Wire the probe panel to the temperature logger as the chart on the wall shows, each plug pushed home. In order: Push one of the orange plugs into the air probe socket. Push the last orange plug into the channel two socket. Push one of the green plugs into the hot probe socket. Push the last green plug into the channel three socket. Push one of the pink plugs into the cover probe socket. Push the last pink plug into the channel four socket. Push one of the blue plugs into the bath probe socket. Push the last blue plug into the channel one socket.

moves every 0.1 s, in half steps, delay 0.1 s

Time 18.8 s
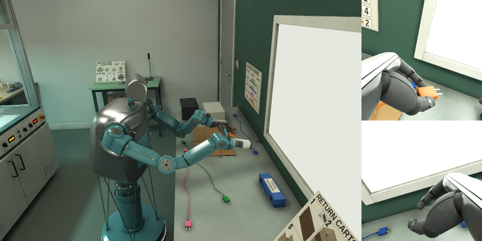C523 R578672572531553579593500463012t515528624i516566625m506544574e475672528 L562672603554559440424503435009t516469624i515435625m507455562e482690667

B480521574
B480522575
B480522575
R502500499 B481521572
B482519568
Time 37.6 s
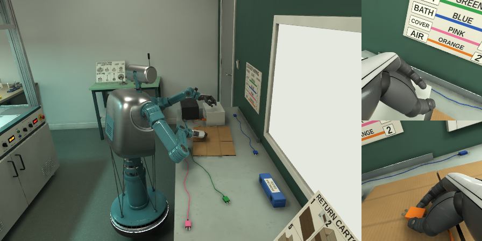C523 R527708668535554576591500458010t516529625i516564625m507546562e483686570 L554672728551553432420500440012t515473624i515433626m506457574e444676760

B498525487
B498530484
B497534482
B496538480
B496542478
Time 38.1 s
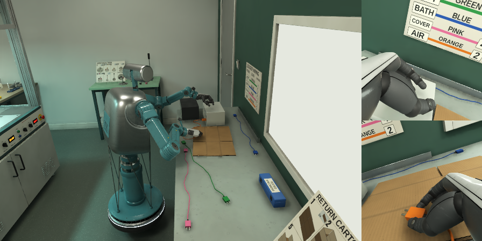C523 R518708674540554574588500452010t516529625i516564625m507546562e467686579 L548672732547553429416500445012t515473624i515433626m507457574e440676771

B496547475
B496551473
B496554471
B496556470
B495560469
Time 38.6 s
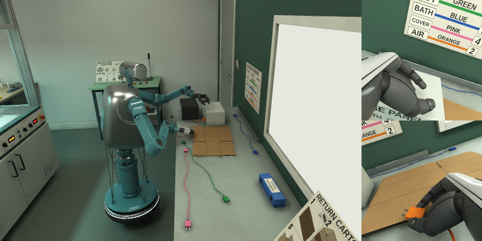C523 R503708685548554569582500443010t516529625i516564625m507546562e443686596 L540672740539553425411500454012t515473624i515433626m507457574e437676790

B495563467
B495565465
B496567464
B495569464
B495570463
